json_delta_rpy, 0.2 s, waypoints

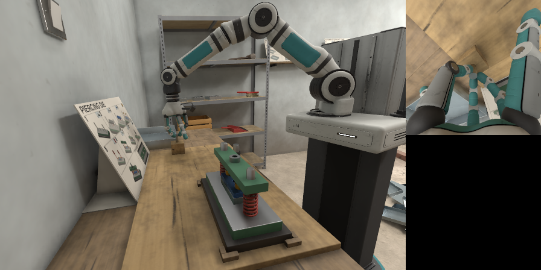R 581 -346 904, -1 0 -100, 97 -26 -1, 13, tips 0 -14 145, 108 -35 134, 8 12 145, -9 13 146, -106 -34 136. Base. Camera 795 458 1112, -38 -89 -26, -91 41 -6

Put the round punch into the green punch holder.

{"arm": {"position": {"x": 0.2, "y": -0.1, "z": 6.8}, "rotation": {"roll": 0.0, "pitch": -0.1, "yaw": -0.5}, "grip": 0.00, "thumb": {"thumb_x": 0.0, "thumb_y": 7.0, "thumb_z": -4.0}, "index": {"index_x": -6.0, "index_y": 2.0, "index_z": 5.0}, "middle": {"middle_x": -3.0, "middle_y": -5.0, "middle_z": -3.0}, "ring": {"ring_x": 4.0, "ring_y": -6.0, "ring_z": -4.0}, "little": {"little_x": 4.0, "little_y": 1.0, "little_z": 3.0}}, "base": {"forward": -0.4, "left": -0.5, "turn_left": 0.0}}
